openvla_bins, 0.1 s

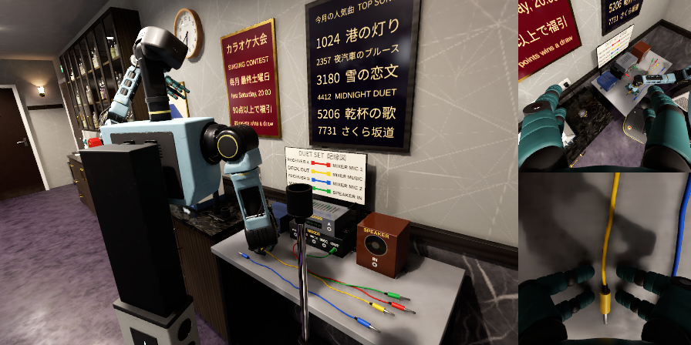R 25 355 1139, 8 96 28, -71 25 -66, 23, tips 19 -19 109, 19 21 109, -19 21 109, -19 -20 109. L -361 -366 1209, 81 57 18, 1 28 -96, 112, tips 19 66 131, 19 -66 131, -19 -66 131, -19 66 131. Base. Camera 651, -8 -96 -28

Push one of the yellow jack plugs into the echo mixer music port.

128 128 128 128 128 128 33 128 129 128 128 126 128 128 126 128 128 130 128 128 128 128 128 128 128 255 128 128 128 128 128 128 128 128 128 128 128 128 128 128 128
